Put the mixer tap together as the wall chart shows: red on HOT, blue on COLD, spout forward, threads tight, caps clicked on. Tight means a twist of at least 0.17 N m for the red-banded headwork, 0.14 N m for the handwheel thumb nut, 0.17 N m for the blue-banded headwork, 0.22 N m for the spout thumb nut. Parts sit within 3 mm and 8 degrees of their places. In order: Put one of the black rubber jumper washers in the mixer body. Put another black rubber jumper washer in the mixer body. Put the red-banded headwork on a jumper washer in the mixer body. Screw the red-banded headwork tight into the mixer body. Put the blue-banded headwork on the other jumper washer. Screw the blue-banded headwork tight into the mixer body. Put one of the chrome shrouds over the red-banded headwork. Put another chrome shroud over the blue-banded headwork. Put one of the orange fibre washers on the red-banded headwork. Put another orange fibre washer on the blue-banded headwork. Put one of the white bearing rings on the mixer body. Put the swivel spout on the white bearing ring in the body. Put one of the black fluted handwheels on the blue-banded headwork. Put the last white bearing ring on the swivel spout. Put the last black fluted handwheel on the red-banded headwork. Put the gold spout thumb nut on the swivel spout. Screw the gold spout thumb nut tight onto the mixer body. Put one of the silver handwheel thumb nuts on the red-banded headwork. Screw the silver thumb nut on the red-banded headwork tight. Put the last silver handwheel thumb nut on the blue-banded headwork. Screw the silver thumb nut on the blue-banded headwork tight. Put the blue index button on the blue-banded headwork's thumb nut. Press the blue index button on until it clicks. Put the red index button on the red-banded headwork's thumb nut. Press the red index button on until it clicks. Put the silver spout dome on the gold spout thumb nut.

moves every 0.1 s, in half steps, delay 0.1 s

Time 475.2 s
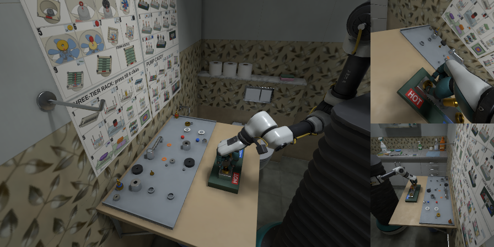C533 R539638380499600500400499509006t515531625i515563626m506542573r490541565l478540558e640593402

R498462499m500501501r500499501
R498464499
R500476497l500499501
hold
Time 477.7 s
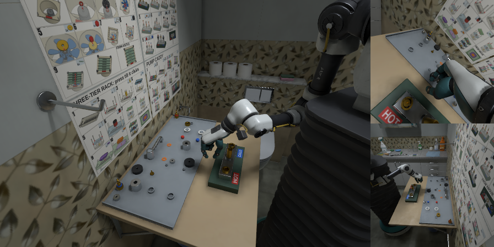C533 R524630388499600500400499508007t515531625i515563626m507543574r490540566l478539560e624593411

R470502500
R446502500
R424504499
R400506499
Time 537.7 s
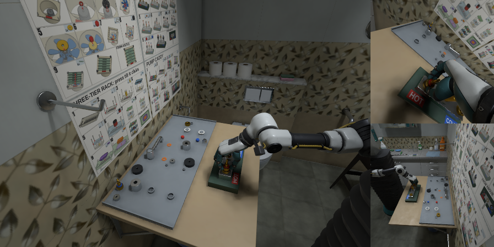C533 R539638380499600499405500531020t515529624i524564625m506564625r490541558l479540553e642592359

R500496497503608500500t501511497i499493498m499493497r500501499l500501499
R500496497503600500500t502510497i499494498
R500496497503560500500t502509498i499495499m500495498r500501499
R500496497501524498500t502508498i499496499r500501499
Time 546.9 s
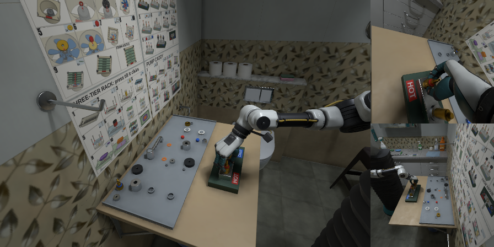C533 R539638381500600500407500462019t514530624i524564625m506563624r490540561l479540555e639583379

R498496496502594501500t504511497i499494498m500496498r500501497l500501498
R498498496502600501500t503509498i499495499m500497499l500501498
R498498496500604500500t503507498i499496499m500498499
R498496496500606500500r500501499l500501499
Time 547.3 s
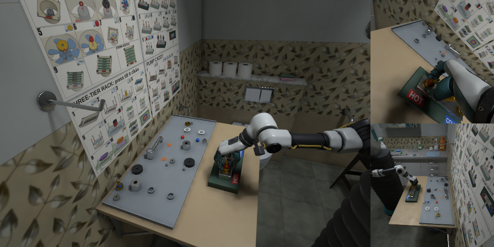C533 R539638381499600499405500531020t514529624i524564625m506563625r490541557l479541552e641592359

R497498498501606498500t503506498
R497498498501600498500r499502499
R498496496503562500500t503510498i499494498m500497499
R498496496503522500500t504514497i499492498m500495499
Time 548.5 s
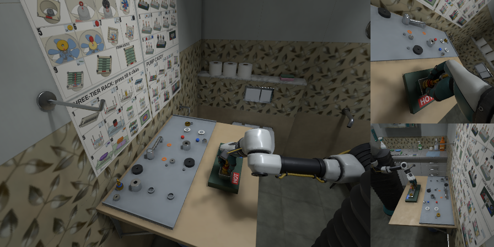C533 R539638380499600500456499590024t514527624i524565625m506565625r490543556l478542551e629596339

R501498498501428498500t500498500i500503500m500503500r500499501l500499501
R500498500501408498500t501499500m500502500r500500503l500500503
R500498500500398500500r500499504l500499504
R501496498499398502500r501497504l501497504
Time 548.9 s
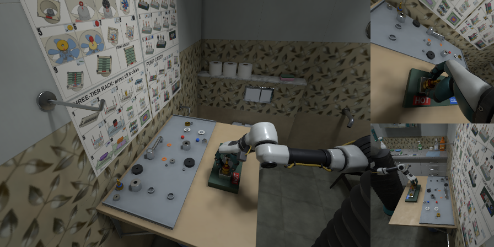C533 R539638380500600501418500558031t514524624i524570625m506569625r490542557l478541552e637595350

R501496498500402500500r500498506l501498505
R500496497500402500500
R500496497500406500500
R498496499498406499500r500500502l500500502
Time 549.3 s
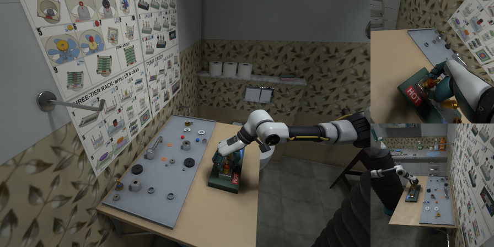C533 R539638380500600501401500488032t515523624i524570625m506570625r490540564l479539558e641587371

R498496499498408499500
R498496499498404499500
R500496500498398499500
R500496497498394499500
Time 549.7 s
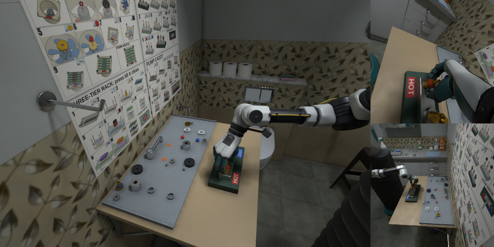C533 R539638381500600501431501428032t515523624i524570625m506570625r490540566l478539560e631581382

R500496497498392499500
R501494496498408499500
R501494496498448499500
hold
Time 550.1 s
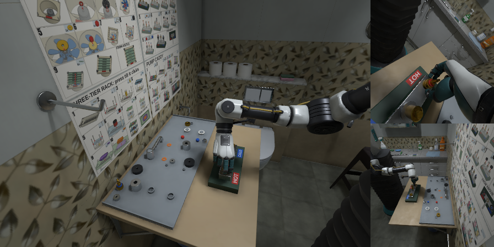C533 R539638381499600500498500400032t515523624i524570625m506570625r490540566l478539560e610581377

hold
hold
hold
R500496497501502498500t500503500i500496500m500497500
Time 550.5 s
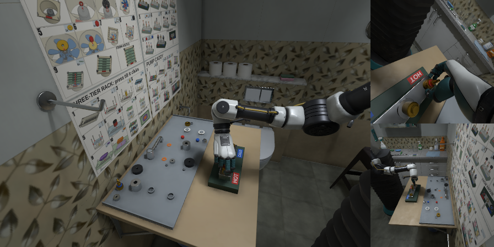C533 R539638380499600500505500400032t515523624i524570625m506570625r490540566l478539560e607580376

R500498497500506500500t500505500i500495500m500496500
R501498498500514500500i500495500m500496500
R503496500500526500500t500504500i500496500m500496500
R503496500502548501500t501502500i500499500m500499500
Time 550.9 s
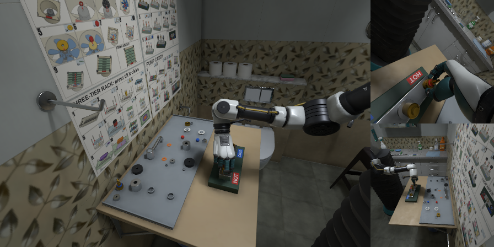C533 R539638380500600500500500400025t514526624i524566625m506566625r490540566l478539560e608581376

R502496497502570501500t501508498i499496499m500498499r500500498l501500498
R502498497500588500500t502511497i499494498m500497498r500500497
R502498497499598502500t502513496i499493498m500495498l501500497
R502496497499598502500t503515496i499493498m500494498r500500497l501500497
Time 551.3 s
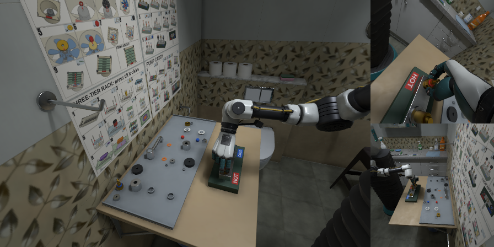C533 R539638381500600501454501411021t514529624i524565625m506565624r490540564l479539558e623581381

R501496496499596502500t504517495i499492498m500493498r500500497
R501498496499594502500i498491497m500492497l501500498
R501496496500594503500t505519494i498489497m499491497r500500497l500500498
R499496494502594501500t504517495i498490497m499493498l500500498
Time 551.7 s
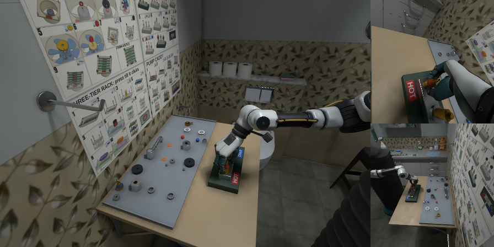C533 R539638381500600500407500462019t513530624i524564625m506563624r490540561l479539555e639583378

R498496496502596501500t504516496r500501497l500500498
R498498496500600500500t504515496i499491497m500494498l500501498
R498498496500602500500t504513496i499492498m500495498r500501498
R500498497501608498500t504511497i499493498m500496499r500501499
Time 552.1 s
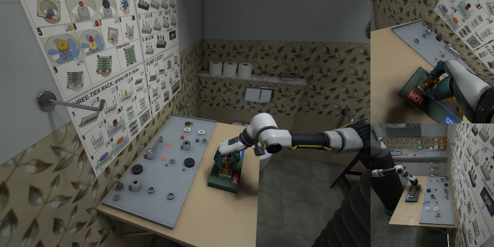C533 R539638381499600499405500531019t513530624i523564625m506563624r490540558l479540553e641592359

R500498497501608498500t504510498i499494499m500497499r500501499l500501499
R498498496501598498500t504509498
R498496496503560500500t503508498m500498499r499501499l500501499
Rt503508498i499495498r499501499
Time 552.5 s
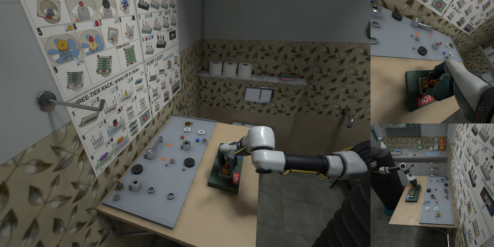C533 R539638380499600499452500588020t514529624i524564626m506563624r490541557l478541552e630596340

R498498499501504498500t503506499m500498500
Ri499496499m500499500r500501501l500500501
hold
Rt503506499
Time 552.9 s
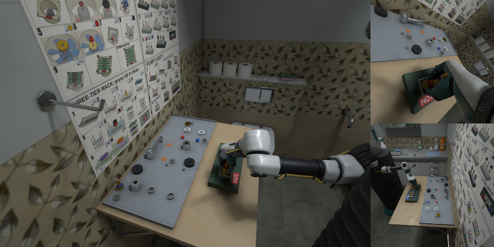C533 R539638381499600500461499592020t514528624i523564625m506563625r490542556l478541551e627596339

R498498496500498500500t501502500i500499500r500500499l500500499
R500498497500494500500t500499500i500501500m500501500
R500498497500484500500t500496500i500503500m500503500
R498498499500472500500t500495500i500505500m500505500
R498498499500450500500
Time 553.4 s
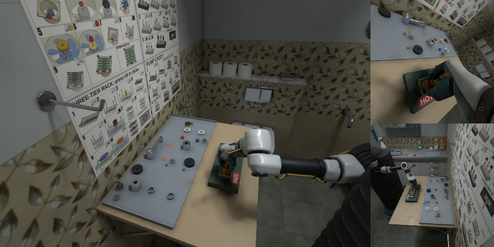C533 R539638380499600500456499590023t514527625i523566626m506564625r490542556l478541551e629596339

R501496498500428500500m500503500r500499501l501500501
R501498498500408500500t501499499i500501499m500502500r500499504l501499504
R501498498500398500500t501500500l501499503
R501496498500396500500t501500500r500499507l501498505
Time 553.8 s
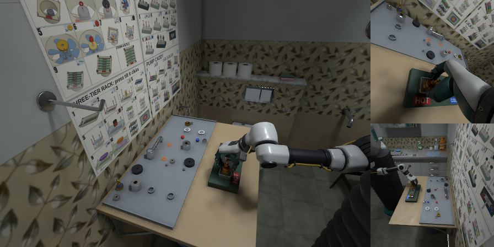C533 R539638380500600500419500558031t514523624i523570626m506569625r490542557l478541552e638595350

R501496498500398500500m501501500l500500503
R498496499500404500500r500499505l500500503
R498496499500406500500r500500502l500500502
R498496499499406502500r500500502
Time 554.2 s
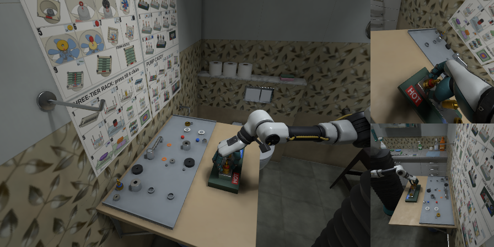C533 R539638380500600501401500488032t514523624i523570625m506570625r490540564l478540557e641587371

R498496499497406500500l500500501
R500496500498406499500l500500501
R500496500500400500500
R500496497500394500500
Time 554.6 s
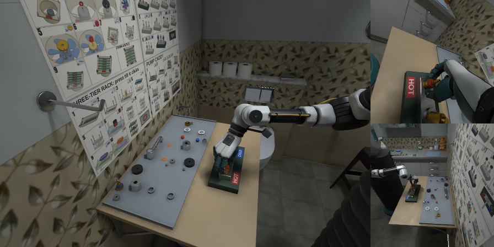C533 R539638381499600501431500428032t514523624i523570625m507570625r490540566l478540558e631581382

R498496496500390497500
R500494497500408497500l501499501
R501492496500448497500
hold
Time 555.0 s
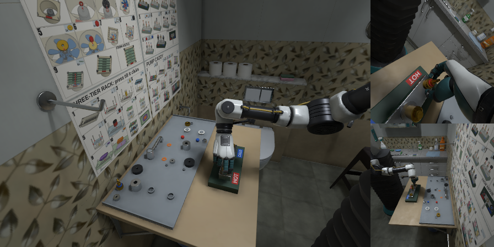C533 R539638381498600500491500400032t514523624i523570625m507570625r490540566l478540559e610581377

R504496498
hold
Rt500505500i500497501m500496501
R500498497500504500500
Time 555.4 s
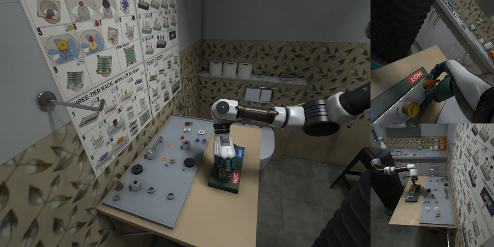C533 R539638380499600500506500400032t515523624i523570625m507570625r490540566l479539560e607581375

R500498497500508500500t500505500i500496500m500495500
R501496498500518500500t500502500i500494500m500494500
R501496498500532500500t500499500i500494500m500494500
R503498500500556500500i500497500m500495500
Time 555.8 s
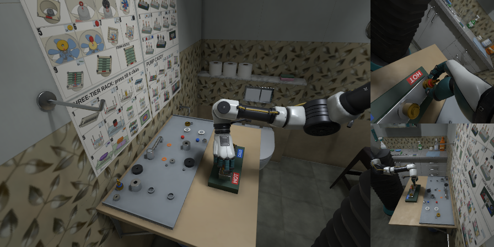C533 R539638380500600500499500400024t515527625i524566626m507565625r490540566l479539560e609581376

R503498500500576500500t501511497i499495498m499496498r500500499l500500499
R504498501499590502500t503524493i498489496m499491495r500500497l500500498
R503498500499598502500t504534487i498484494m499485492l501500497
R502496497499600502500t506533487m499483491r500500497
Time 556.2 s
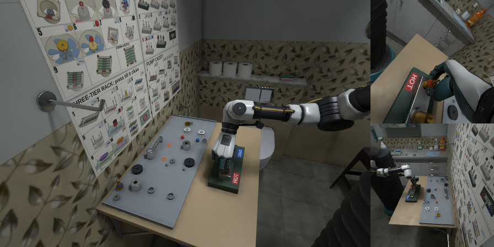C533 R539638380500600500450500413020t513528624i524563625m506563626r490540565l479539559e624581382

R502496497502596501500i497483494m499482491r500500497l501501497
R501496496502594501500t509532487m499481491r500500497
R500496497502594501500r500500497l500500498
R500496497502582501500r500500497l500500498
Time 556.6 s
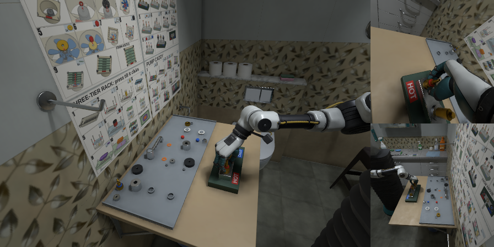C533 R539638381500600500409500459018t510531624i524562625m505564626r490540562l479539556e640584377

R500496497502544501500
R500496497500514500500t511532487r500501497l500501498
hold
hold
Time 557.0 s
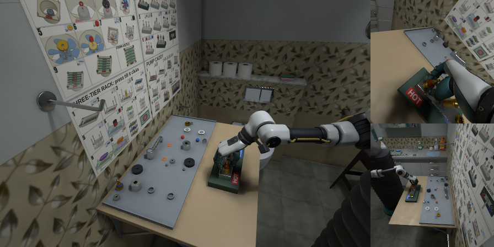C533 R539638380499600500400499503018t510530624i523562625m506564626r490540559l479540553e643589368

R501496498501528498500t513532486r499501499l500501499
R501496498501558498500
R500496497501584498500
R500496497500598500500r500501499l500501499
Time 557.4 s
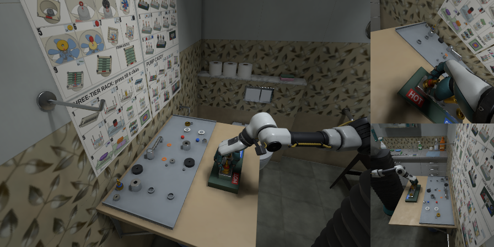C533 R539638381499600500403499523018t511530624i524562625m506564626r490541557l478541552e642591362

R500496497500570500500
R500496497501530498500t517532487m499480490r500501499
Rt520531487
hold
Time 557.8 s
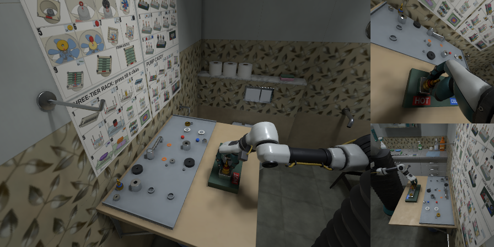C533 R539638380499600500424499565016t506531623i524561625m506564626r490542556l478542551e637595348

Rt517528490i497486495m498483492
Rt508512497i498494498m499493497
Rt499500500i500501500m500501500
Rt499497500i500503500m501503500
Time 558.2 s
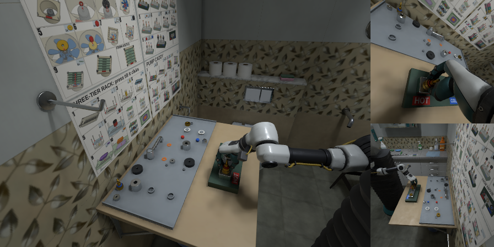C533 R539638381499600500424499565017t507531623i525562625m506563626r490543556l478542551e637595347

R500496497500502500500t500495500i500504500m501505500
Rt505492500i500508499m500508499r500500503l500499503
Rt508493501i499507500m499506499r500499504
Rt507496501i499504500m499502500r500498507l501498506
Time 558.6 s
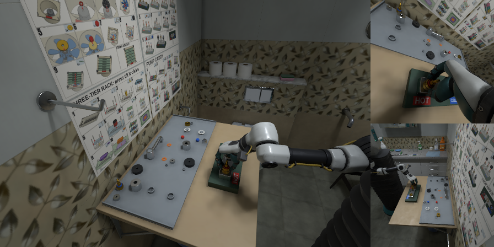C533 R539638380499600500424499566025t506527623i525566625m507568626r490543556l478542551e637595347

Rt505500501m499499500l500499503
R500484500500512500500r500500504l500500503
R500468497500526500500i500499500r500500502l500500502
R500444497500544500500r500500502
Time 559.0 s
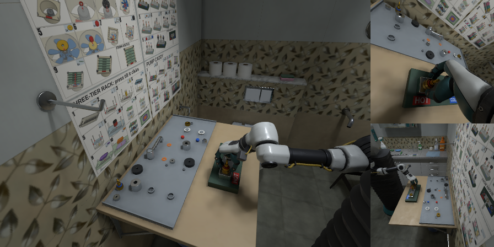C533 R539637381499600500427499568034t514523624i524571625m506571625r490541563l478540556e636596347

R500426497500558500500t501500500r500500502
R500428497500556500500r500500502l501500501
R500448497500542497500
R498470499500524497500
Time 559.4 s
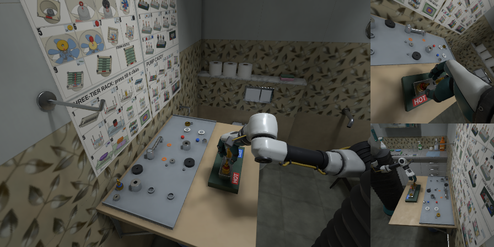C533 R539626380498600500452499588033t515523624i524570625m506571625r490541565l478540558e627596340

Rl500499501
R501496498
hold
hold
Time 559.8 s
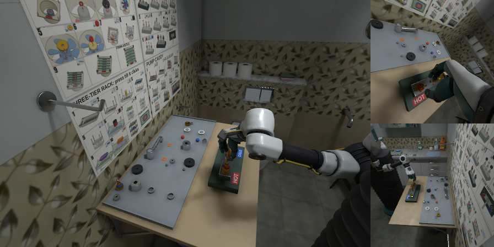C533 R539621380499600500466500594033t515523624i524570625m506571625r490541566l478539559e623596339

B501499506
B504498518
B508496532
B511495545
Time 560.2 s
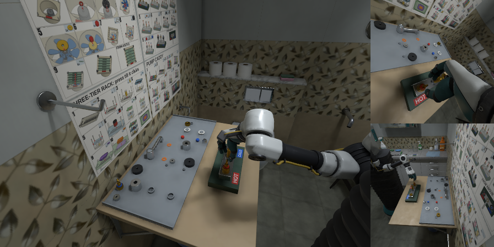C533 R537620378499600500463500593033t515523624i524570625m506571625r490541566l478539560e621596339

B514493556
B516492565
B517492570
B517492573
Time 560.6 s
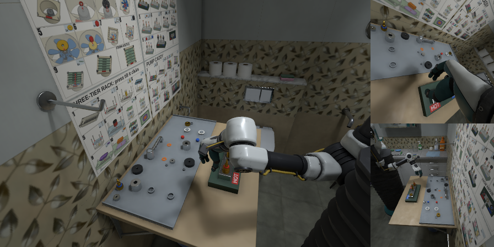C533 R517621365499600500449500586033t515523624i524570625m506571625r490541566l478539560e607596340

B517492570
B517493567
B515494560
B511494550
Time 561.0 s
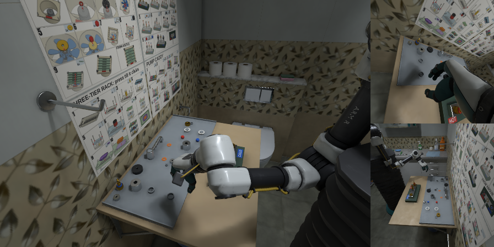C533 R496621343500600500432500573033t515523624i524570625m506571625r490541566l478539560e590596337

B508495536
B505497521
hold
hold
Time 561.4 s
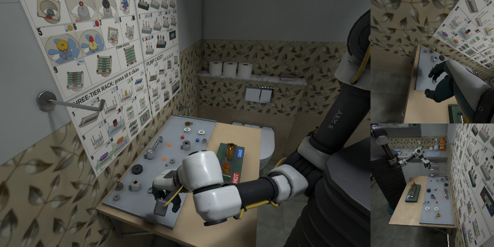C533 R487621329500600500424500565033t515523624i524570625m506571625r490541566l478539560e580596334

B500500500
R501504498e498506503
R498520499e498520503
R500536500e498536503
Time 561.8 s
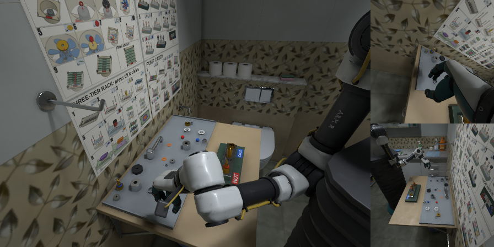C533 R487621329499600500424500564033t515523624i524570625m506571625r490541566l478539560e580596334

R501538498e498546503
R501528498e497540500
R500512497e497522500
hold
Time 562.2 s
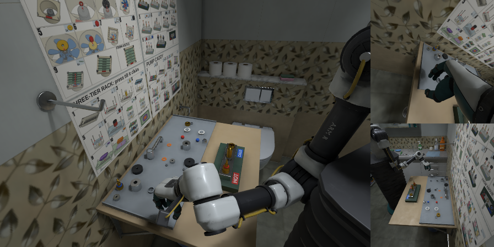C533 R487630329500600500424500564033t515523624i524570625m506571625r490541566l478539560e580605334

hold
hold
hold
hold
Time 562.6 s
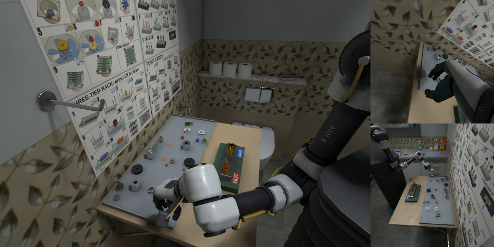C533 R487630329500600500424500564033t515523624i524570625m506571625r490541566l478539560e580605334

B505504500
B515513501
B525522501
B531526501
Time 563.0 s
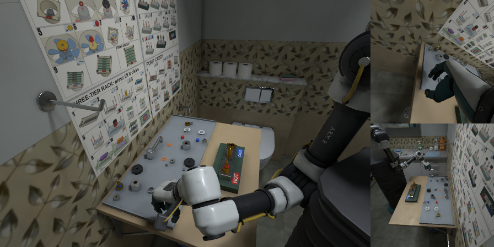C533 R485630325499600499423500564033t515523624i524570625m506571625r490541566l478539560e579605331

B530526502
B521518501
B510508500
hold
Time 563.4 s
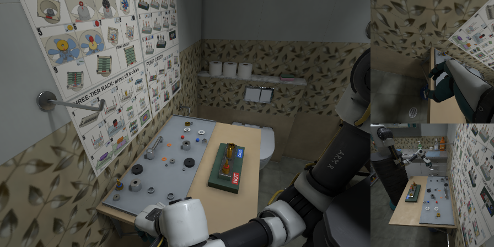C533 R478630308500600501423500564033t515523624i524570625m506571625r490541566l478539560e572605316

hold
hold
R497498490
hold
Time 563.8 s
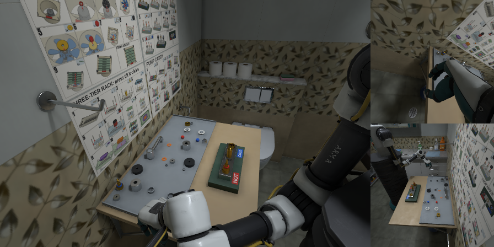C533 R479630312499600499423500564033t515523624i524570625m506571625r490541566l478539560e572605317

hold
hold
hold
hold
